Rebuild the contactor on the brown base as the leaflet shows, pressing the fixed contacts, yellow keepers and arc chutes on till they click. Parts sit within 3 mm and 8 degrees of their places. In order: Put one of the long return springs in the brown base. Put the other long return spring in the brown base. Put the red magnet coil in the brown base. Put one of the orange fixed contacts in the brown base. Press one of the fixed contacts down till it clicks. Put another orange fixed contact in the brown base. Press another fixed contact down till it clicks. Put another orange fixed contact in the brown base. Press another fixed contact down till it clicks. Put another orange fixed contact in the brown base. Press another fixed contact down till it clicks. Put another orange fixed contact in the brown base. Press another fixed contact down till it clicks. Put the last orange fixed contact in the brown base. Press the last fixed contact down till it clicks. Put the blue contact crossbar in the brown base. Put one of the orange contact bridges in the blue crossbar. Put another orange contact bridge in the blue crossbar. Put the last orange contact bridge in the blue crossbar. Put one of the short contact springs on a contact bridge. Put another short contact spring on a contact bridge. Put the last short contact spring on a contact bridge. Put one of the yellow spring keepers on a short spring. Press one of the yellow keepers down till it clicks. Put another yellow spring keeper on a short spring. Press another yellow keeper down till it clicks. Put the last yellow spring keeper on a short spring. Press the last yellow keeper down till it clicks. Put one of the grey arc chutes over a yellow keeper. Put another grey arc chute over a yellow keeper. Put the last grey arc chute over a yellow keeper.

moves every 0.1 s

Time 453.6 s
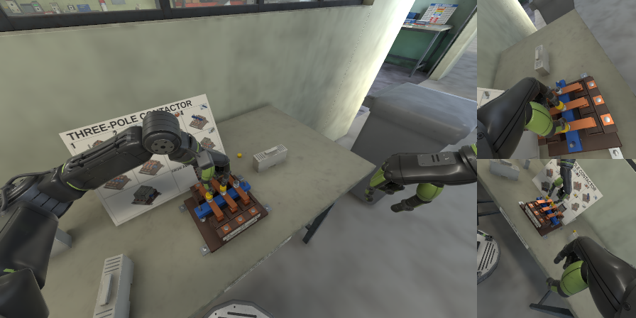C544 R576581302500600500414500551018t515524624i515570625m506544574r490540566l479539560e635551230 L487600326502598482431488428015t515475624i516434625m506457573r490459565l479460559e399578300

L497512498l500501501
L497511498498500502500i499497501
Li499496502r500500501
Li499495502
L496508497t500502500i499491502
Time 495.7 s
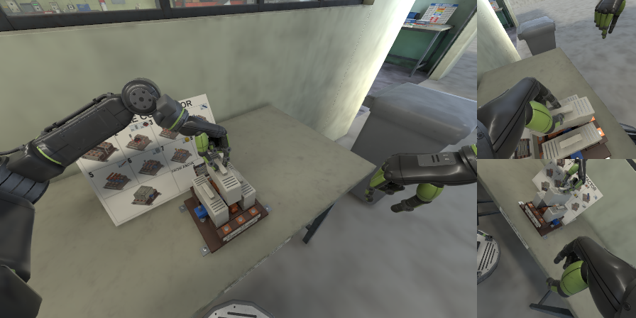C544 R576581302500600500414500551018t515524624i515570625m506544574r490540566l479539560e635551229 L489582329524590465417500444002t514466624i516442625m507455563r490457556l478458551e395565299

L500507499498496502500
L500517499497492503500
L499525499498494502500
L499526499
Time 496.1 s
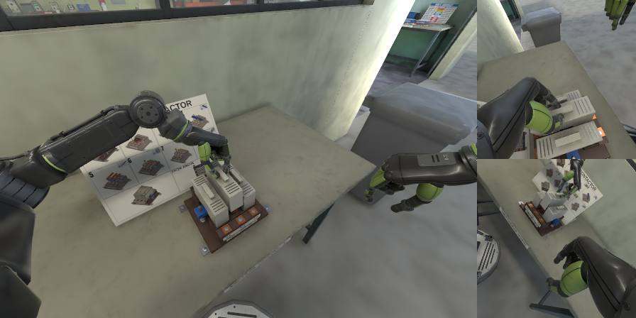C544 R576581302500600500414500551018t515524624i515570625m506544574r490540566l479539560e635551229 L490590329524590464422496438002t514466624i516442625m507455563r490457556l478458551e394567298

L499520499
L499512499
L499505499
hold
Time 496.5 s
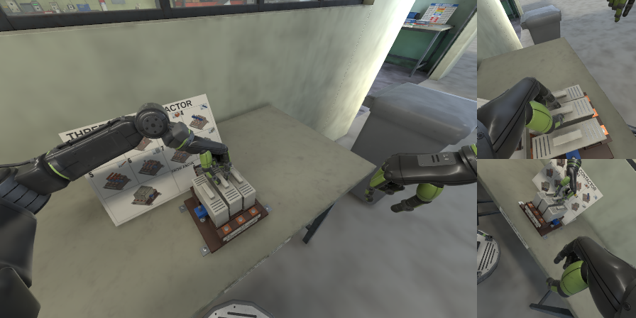C544 R576581302500600500414500551018t515524624i515570625m506544574r490540566l479539560e635551229 L489596329524590464422496438002t514466624i516442625m507455563r490457556l478458551e394570297

hold
hold
L500499499499499501500t504484495
L500500499498499502500
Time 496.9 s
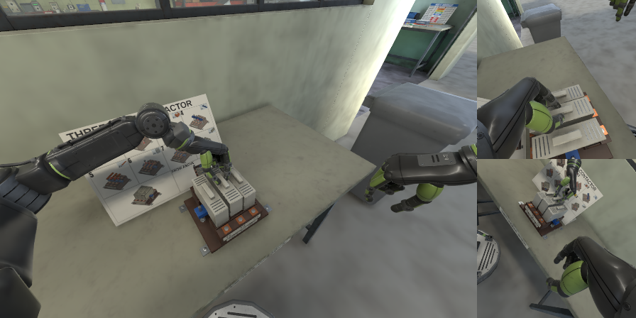C544 R576581302500600500414500551018t515524624i515570625m506544574r490540566l479539560e635551229 L490596329523590463422494438002t514466624i516442625m507455563r490457556l478458551e394570297

L500501500
L499501500
L499503499
L499504499
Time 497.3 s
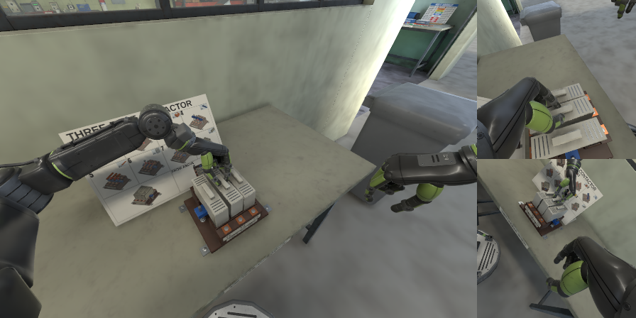C544 R576581302500600500414500551018t515524624i515570625m506544574r490540566l479539560e635551229 L490597329523590462422493438002t515466624i516442625m507455563r490457556l478458551e394570297

L499503499
L499500499
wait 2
L499502499
L499505499
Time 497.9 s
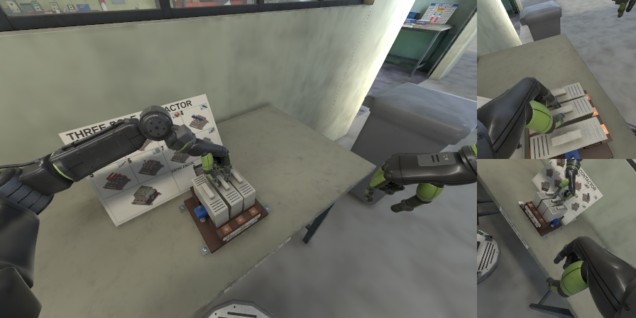C544 R576581302500600500414500551018t515524624i515570625m506544574r490540566l479539560e635551229 L490598329523590462422494438002t515466624i516442625m507455563r490457556l478458551e394571297

L499508499
L499511499t501484495
L499513499499499501500
L499514499
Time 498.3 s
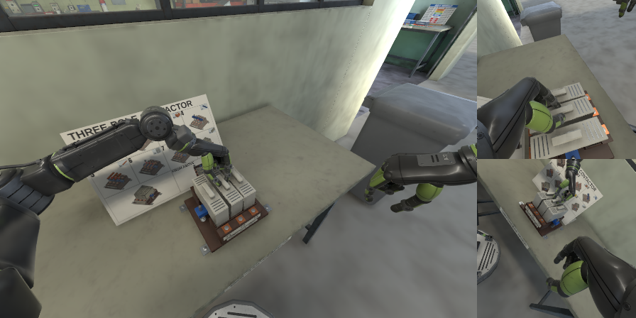C544 R576581302500600501414500551018t515524624i515570625m506544574r490540566l479539560e635551230 L490598330523590463422494437002t516466624i516442625m507455563r490457556l478458551e395571298

L499515499
hold
hold
L499508498
L499501498
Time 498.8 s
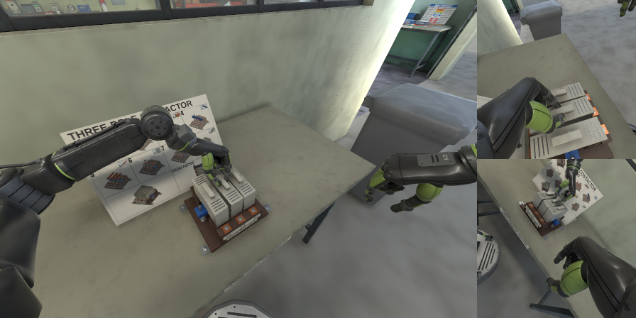C544 R576581302500600500414500551018t515524624i515570625m506544574r490540566l479539560e635551230 L490598330522590462423493437002t515466624i516442625m507455563r490457556l478458551e395571298

L499497499
L499494499
L499491499
L499491498
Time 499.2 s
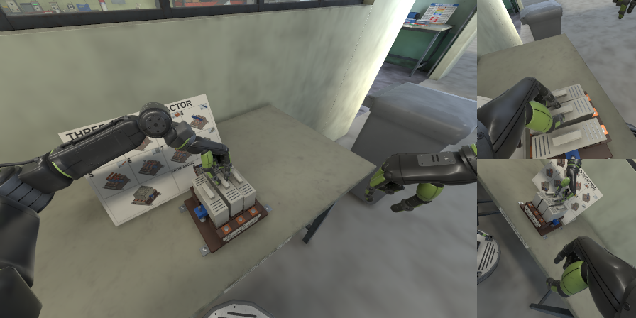C544 R576581302500600500414500551018t515524624i515570625m506544574r490540566l479539560e635551229 L490596329522590462423493437002t514466624i516442625m507455563r490457556l478458551e395570298

L499494498
hold
hold
Lt503484494i502514495
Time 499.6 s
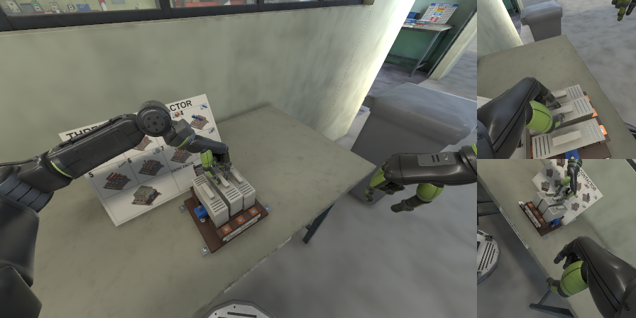C544 R576581302500600500414500551018t515524624i515570625m506544574r490540566l479539560e635551229 L490595329522590462423493437002t514466624i516442625m507455563r490457556l478458551e395570298

L500499499500501500500
L500499499500502500500
L499501499500503500500
L499502499
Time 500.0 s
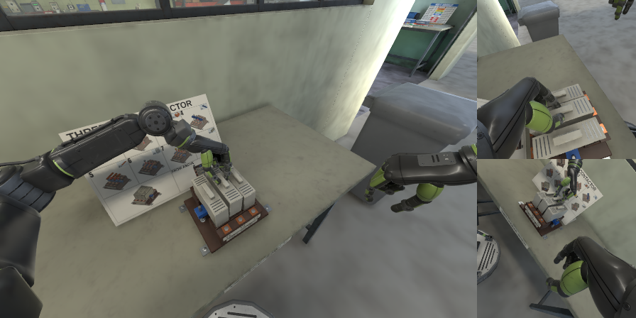C544 R576581302500600500414500551018t515524624i515570625m506544574r490540566l479539560e635551229 L489596329521590461421492439002t515465624i516441625m507455563r490457556l478458551e395570298

L499502499
L499503499
L499504499e498498499
L499503499
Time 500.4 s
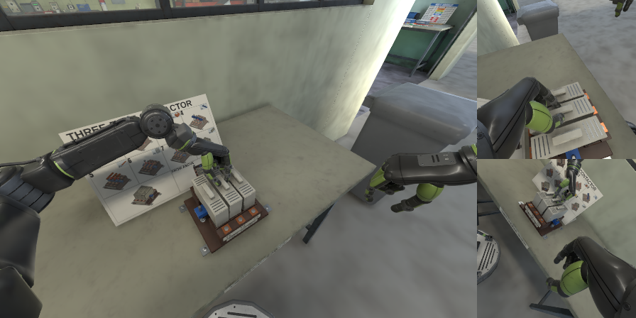C544 R576581302500600500414500551018t515524624i515570625m506544574r490540566l479539560e635551229 L490598329521590461421492439002t515465624i516441625m507455563r490457556l478458551e395570298

Lt504485495
hold
hold
L499496499
L499493499
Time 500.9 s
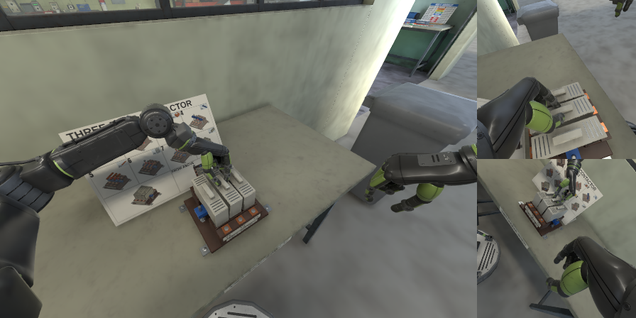C544 R576581302500600500414500551018t515524624i515570625m506544574r490540566l479539560e635551229 L489597329521590461421492440002t515465624i516441625m507455563r490457556l478458551e395570298

L499493499502500498500
L498495498502500496500
L498498498501500497500
L498501499
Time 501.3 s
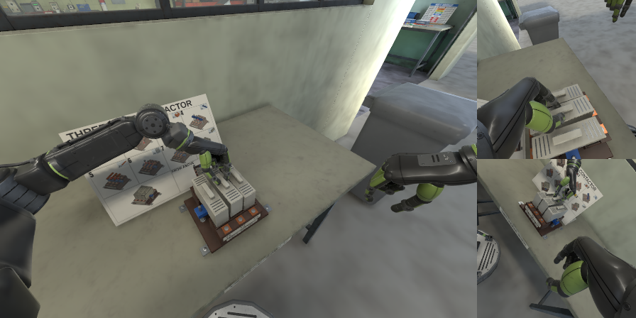C544 R576581302500600500414500551018t515524624i515570625m506544574r490540566l479539560e635551229 L489596329524590463420496440002t516465624i516441625m507455563r490457556l478458551e393570297

L499502500
L500502500
L500502499
L499502499
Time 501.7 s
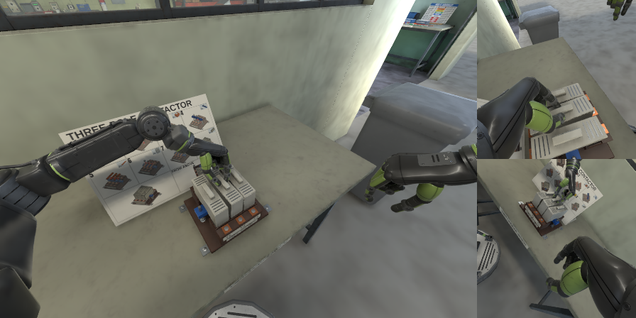C544 R576581302500600500414500551018t515524624i515570625m506544574r490540566l479539560e635551229 L489598329524590463420496439002t516465624i516441625m507455563r490457556l478458551e393571296

L499501499
hold
hold
L499502499
L499506499i503516494
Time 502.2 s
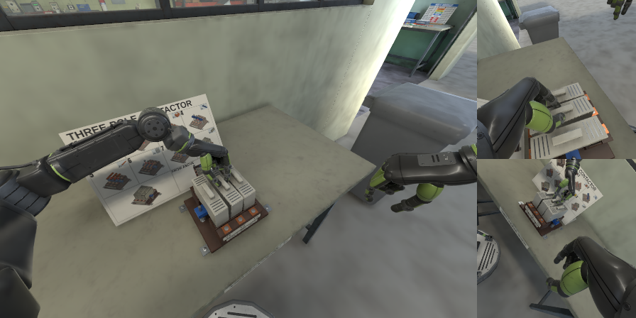C544 R576581302500600500414500551018t515524624i515570625m506544574r490540566l479539560e635551229 L489598329524590463420497439002t516465624i516441625m507455563r490457556l478458551e393571297

L498509499
L499512499
L499513499t499485495i502515494
L499515498
hold
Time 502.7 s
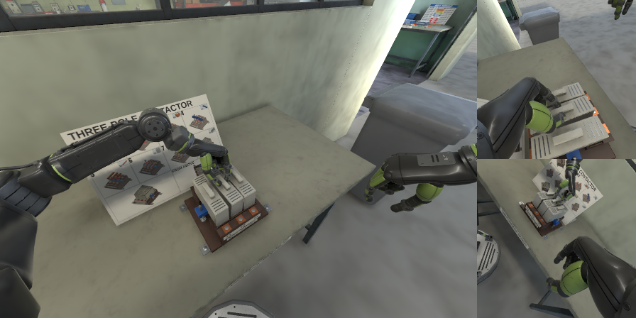C544 R576581302500600501414500551018t515524624i515570625m506544574r490540566l479539560e635551230 L489598330525590463420497440002t517465624i516441625m507455563r490457556l478458551e394571297

hold
L499508498
L499501498
L499497499
L499494499
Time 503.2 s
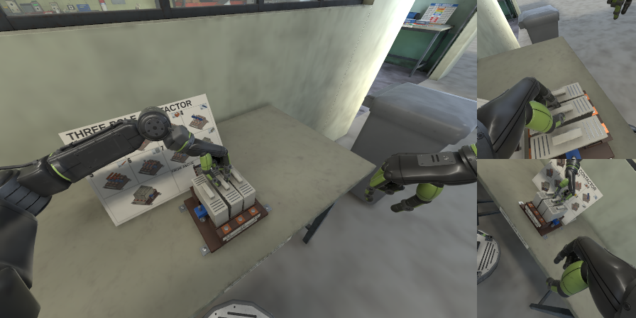C544 R576581302500600500414500551018t515524624i515570625m506544574r490540566l479539560e635551229 L489598329524590462420496440002t516465624i516441625m507455563r490457556l478458551e393571297

L499491499
L499490499t503484495
hold
hold
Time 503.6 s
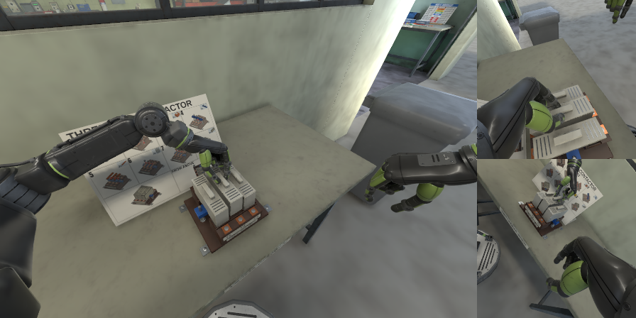C544 R576581302500600500414500551018t515524624i515570625m506544574r490540566l479539560e635551229 L489595329524590463420496439002t515465624i516441625m507455563r490457556l478458551e394570297

L499499499
hold
hold
L499500499501502499500
L500501499501504499500
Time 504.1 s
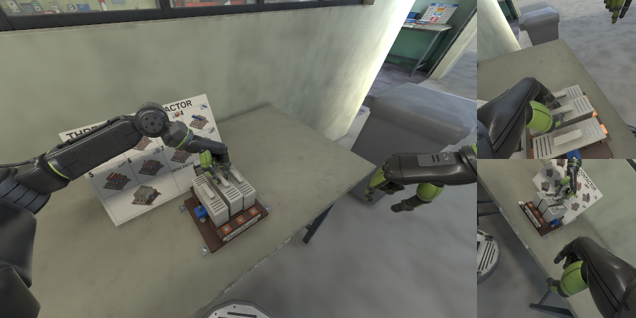C544 R576581302500600500414500551018t515524624i515570625m506544574r490540566l479539560e635551229 L489595329524590463420497440002t515465624i516441625m507455563r490457556l478458551e394570297

L500502499
L499502499
L499503499
L499504499
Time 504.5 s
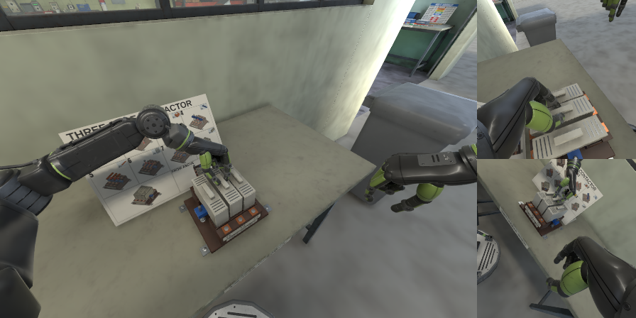C544 R576581302500600500414500551018t515524624i515570625m506544574r490540566l479539560e635551229 L489597329524590463418497442002t515465624i516441625m507455563r490457556l478458551e394571297

L499503499
Lt504484494
hold
hold
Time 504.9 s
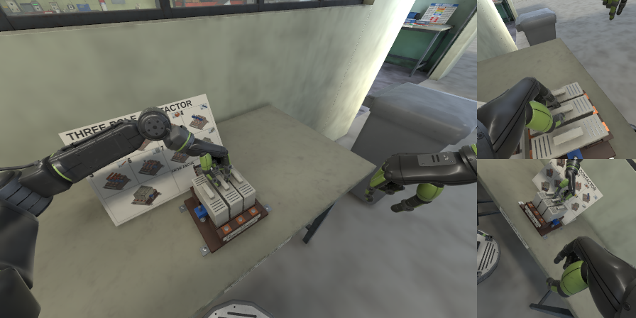C544 R576581302500600500414500551018t515524624i515570625m506544574r490540566l479539560e635551229 L489598329524590463418497442002t516465624i516441625m507455563r490457556l478458551e394572297

L499502499
L499506499
L499508499
L499511499
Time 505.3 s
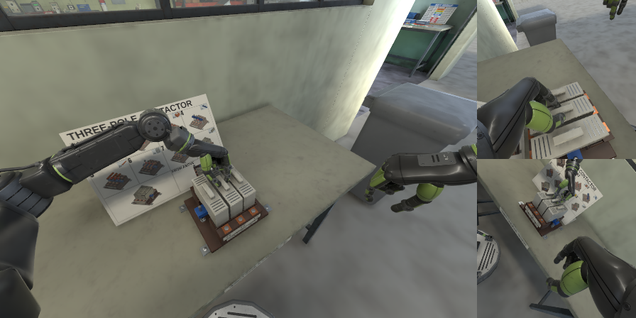C544 R576581302500600500414500551018t515524624i515570625m506544574r490540566l479539560e635551230 L489599330524590463418498442002t517465624i516442625m507455563r490457556l478458551e394572297

L499513499
L499514499t500484495
hold
hold
L500506498t500492498i501507498
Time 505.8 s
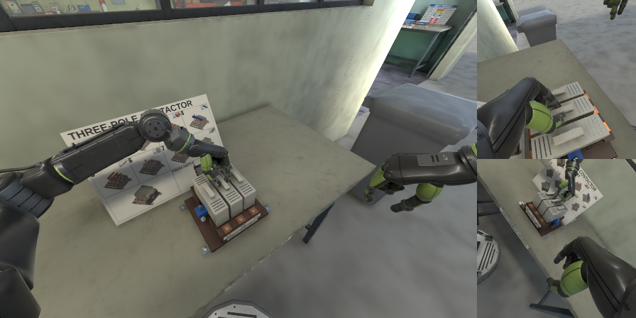C544 R576581302500600501414500551018t515524624i515570625m506544574r490540566l479539560e635551230 L489599330525590463418499442002t517465624i516442625m507455563r490457556l478458551e394573297

L499498498499500501500t501500500i500501500
L499496499t501502500i500498500
L500496499t501504500i500496500
L499494498t500506500i500494500m500500502r500501502l500501501
